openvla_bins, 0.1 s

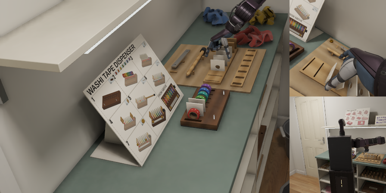R 304 -171 1505, 2 95 32, -90 -12 41, 58, tips 13 -8 104, 13 87 104, 6 37 62, -8 34 56, -18 33 50. Base. Camera 785, -14 -84 -53

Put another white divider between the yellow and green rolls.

129 140 135 128 128 128 139 128 140 129 128 116 129 128 128 128 128 128 128 128 128 128 128 128 128
